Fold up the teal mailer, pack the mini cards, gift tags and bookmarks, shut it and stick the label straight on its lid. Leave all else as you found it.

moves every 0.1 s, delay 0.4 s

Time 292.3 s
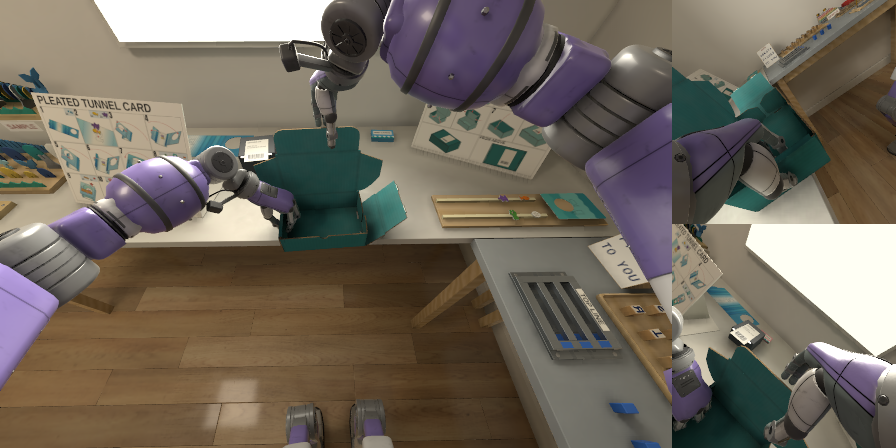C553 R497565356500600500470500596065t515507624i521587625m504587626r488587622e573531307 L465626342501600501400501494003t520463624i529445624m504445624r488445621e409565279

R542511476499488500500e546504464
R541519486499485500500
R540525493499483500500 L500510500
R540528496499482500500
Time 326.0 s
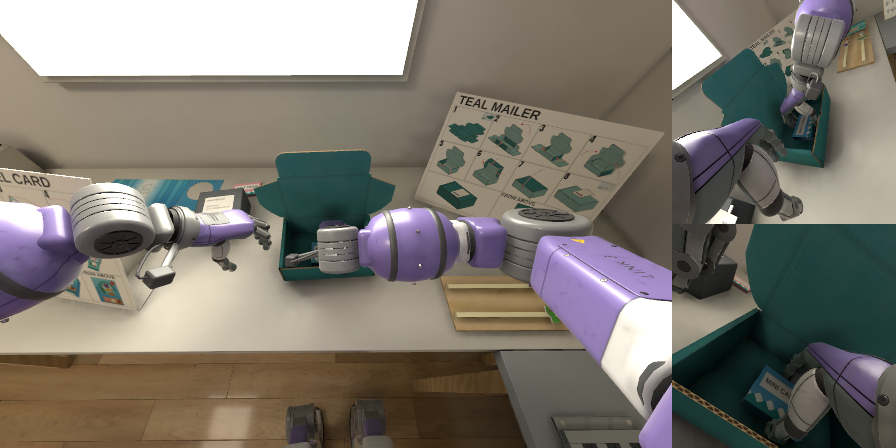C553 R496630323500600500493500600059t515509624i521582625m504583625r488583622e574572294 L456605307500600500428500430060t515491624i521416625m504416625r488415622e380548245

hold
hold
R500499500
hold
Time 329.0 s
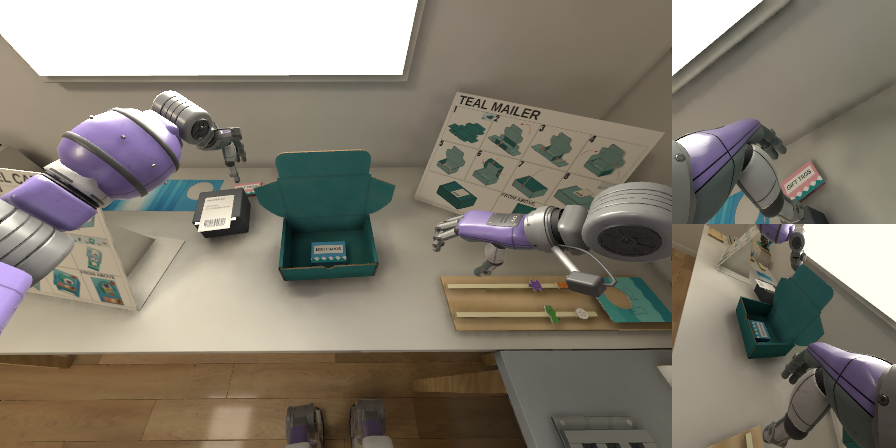C553 R564601304500600500424500565068t515505625i521588625m504588625r488589622e628530237 L433605377501600499514499401071t515497624i521410625m503410625r488410622e406556282

L500513500
hold
hold
hold
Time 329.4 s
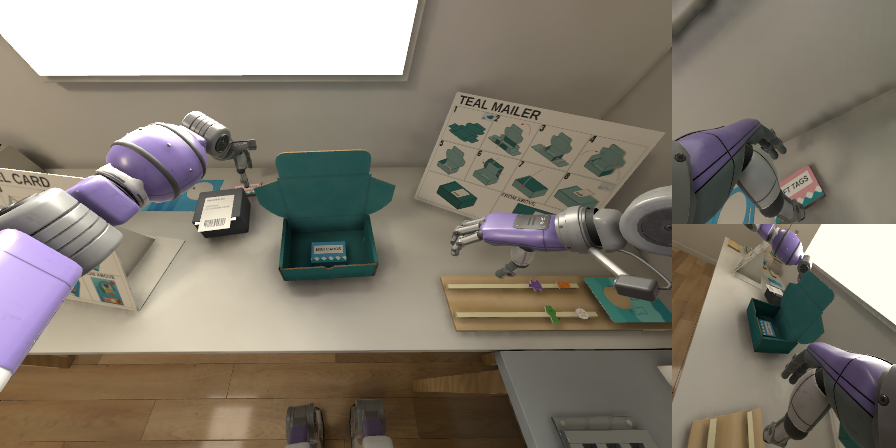C553 R570600302500600500419500559068t515505625i521588625m504588625r488589622e628527231 L432618383500600500520500402071t515497624i521410625m503410625r488410622e416559287

L502508500
L505516499
L505519499
L503518499
L501516500
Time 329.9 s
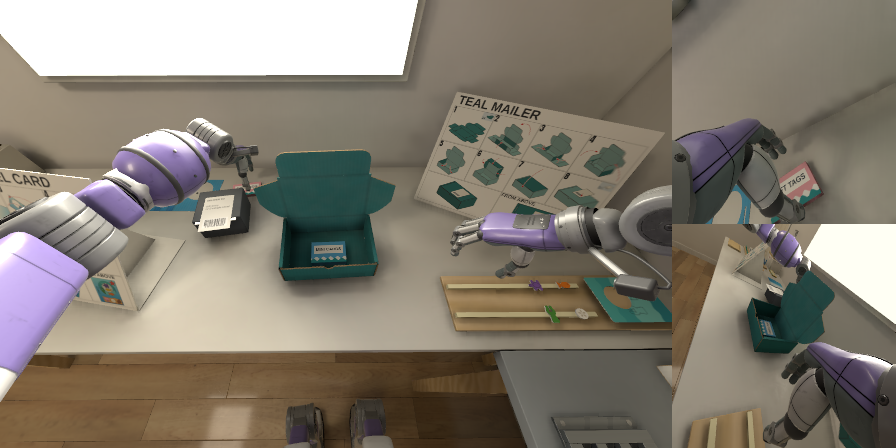C553 R570600302500600500419500559068t515505625i521588625m504588625r488589622e628527231 L433620383500600500519500402071t515497624i521410625m503410625r488410622e417561287

L500513500
L500507500
hold
hold
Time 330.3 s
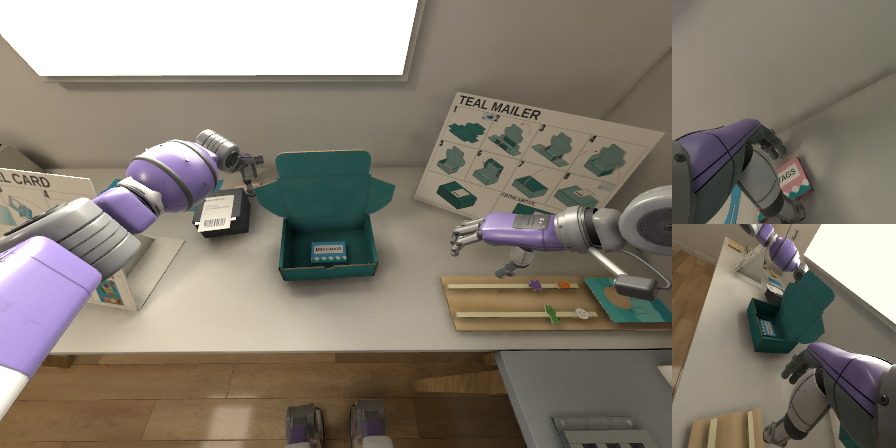C553 R570600302500600500419500559068t515505625i521588625m504588625r488589622e628527231 L434627383500600500519500402071t515497624i521410625m503410625r488410622e420564287

L500500500
Lt500496500i500504500m501503500r500502500
Lt500493500i500507500m501505500r500504500
Lm500505500r500504500
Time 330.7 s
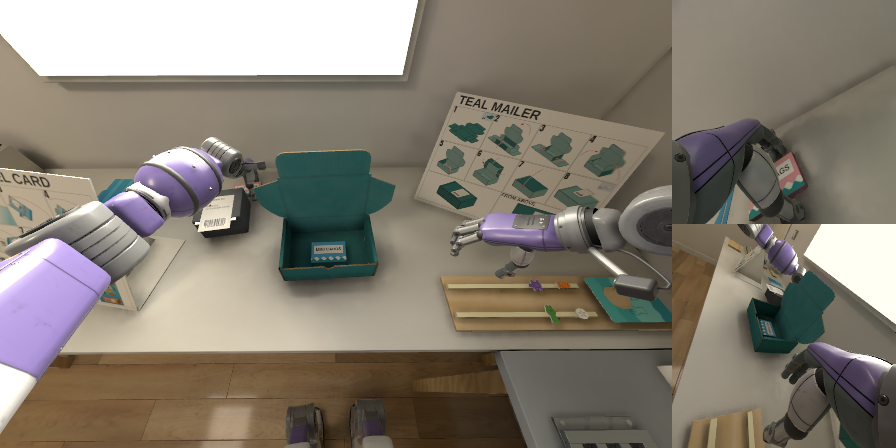C553 R570600302500600500419500559068t515505625i521588625m504588625r488589622e628527231 L434631383500600500519500402071t515497624i521410625m503410625r488410622e422565287

Lt500494500i500506500m500505500r500504500
Lt500495500i500506500m500505500r500505500
Lt500496500m500505500r500505500
Lt500496500i500505500m500505500r500505500
Lt500501500i500499500m500505500r500505500
Lm500505500r500505500
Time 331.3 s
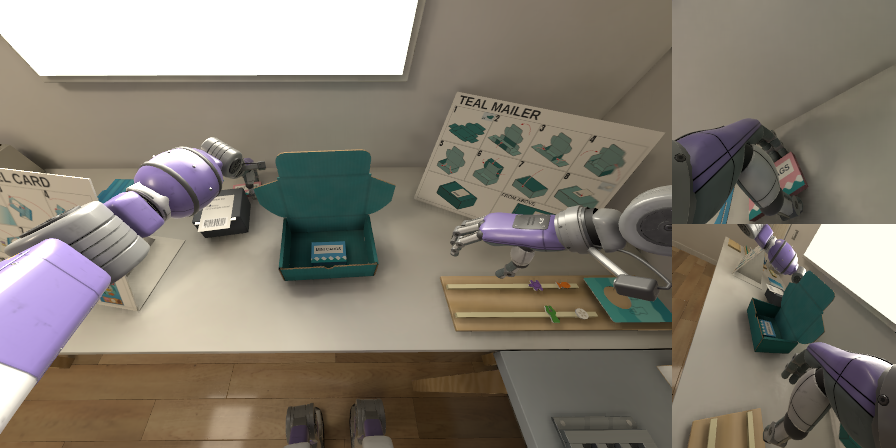C553 R570600302500600500419500559068t515505625i521588625m504588625r488589622e628527231 L434631383500600500519500402058t515490624i521417625m504415625r488414622e422565287

Lt500496500i500502500m500499500r500506500
Lt501488499i499506500m500500499
Lt501482498i499509499m500501499r500502499
Lm500503499r500503499
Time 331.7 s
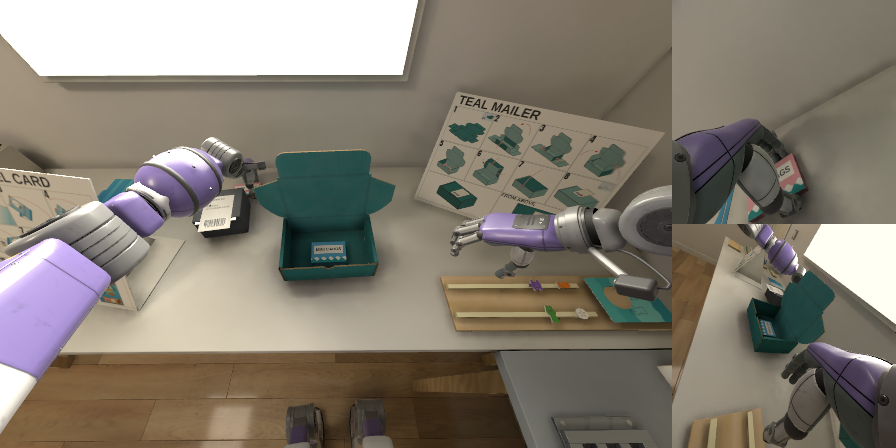C553 R570600302500600500419500559068t515505625i521588625m504588625r488589622e628527231 L434631383500600500519500402052t515488624i521421625m504421625r488420622e422565287

Li500509499m500505500r500504499
Li500510499r500503499
hold
Lt499484498i500509499
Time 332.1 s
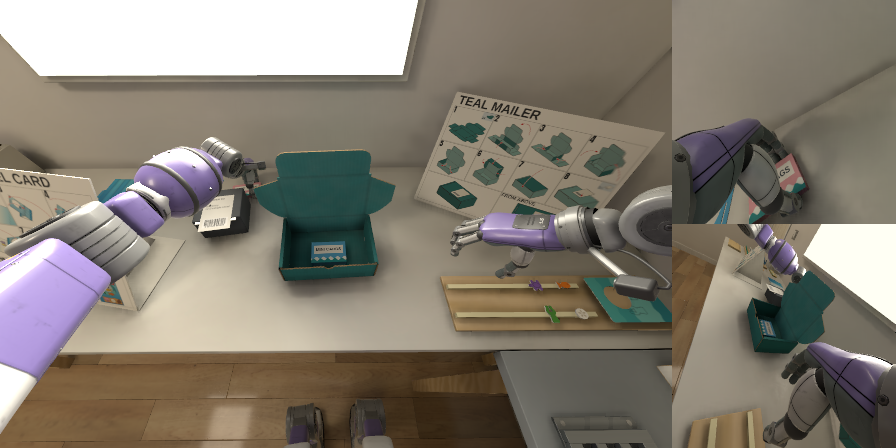C553 R570600302500600500419500559068t515505625i521588625m504588625r488589622e628527231 L434631383500600500519500402050t516487624i521422625m504421625r487422622e422565287

L500499500
L500494500
L500486500
L500471500
L500458500
L500450496e480480498
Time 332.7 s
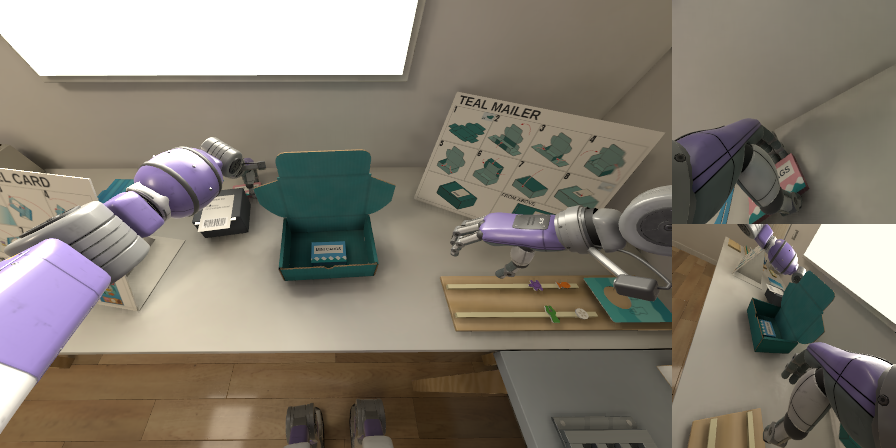C553 R570600302500600500419500559068t515505625i521588625m504588625r488589622e628527231 L434631383500600500519500402049t515487624i521422625m504422625r487423621e422565287

L499452488e476480494
L499461474
L499470461499501499500
L499477451499502500500
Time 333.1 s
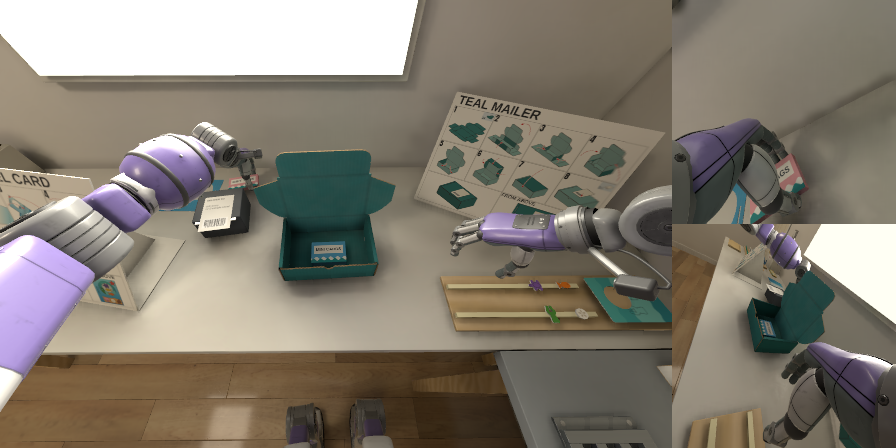C553 R570600302500600500419500559068t515505625i521588625m504588625r488589622e628527231 L434620383500600501520501402049t515486624i521422625m504422625r487423621e417561287

L499479447
L502484446499502499500
L505486446499502499500e472490469
L512492445
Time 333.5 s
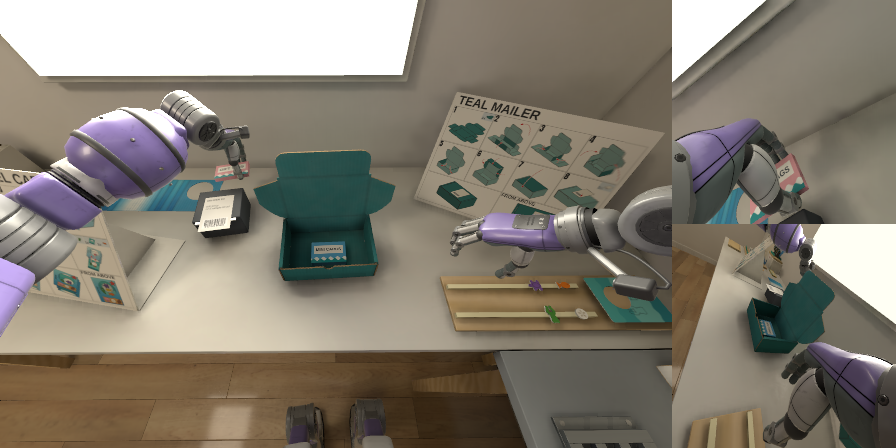C553 R570600302500600500419500559068t515505625i521588625m504588625r488589622e628527231 L434603373500600501519501402049t515486624i521422625m504422625r487423621e405556281

L518496446499502500500
L522500448
L524501446499502500500
L524501446
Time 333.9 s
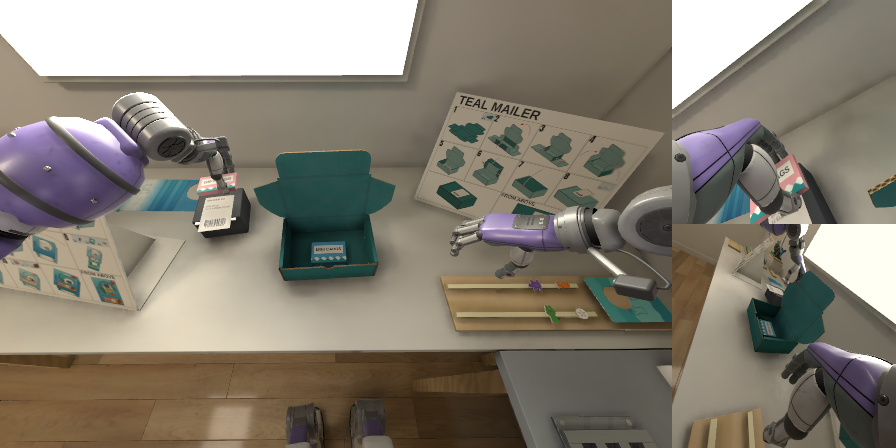C553 R570600302500600500419500559068t515505625i521588625m504588625r488589622e628527231 L435595351500600501517501401049t515486624i521422625m504422625r487423621e392553267

L524501450499502499500e497500492
L527502466e505505506
L530504485499502500500e514513519
L539509493e525521530
